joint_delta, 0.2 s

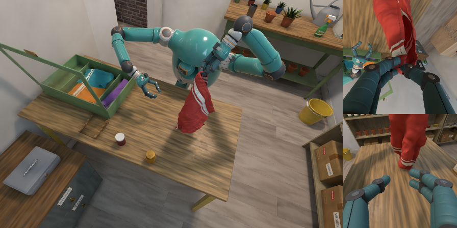R joints 88 79 -68 114 147 -39 22, 451 -57 187, -4 90 -44, 100 4 -1, 36, tips 0 -27 145, 12 26 147, -12 26 146. L joints 142 84 -61 103 -68 95 93, 451 193 492, 51 -28 -81, 76 58 28, 0, tips 0 5 144, 12 0 145, -12 -3 146. Torso joints 419. Base. Camera 1080 342 1021, -53 -23 -81, -52 85 9

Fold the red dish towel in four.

R486490515487494484496499t500500500i500500500m500500500 L491496511496508509408500t500482489i500511493m500517491 T501 B500500500
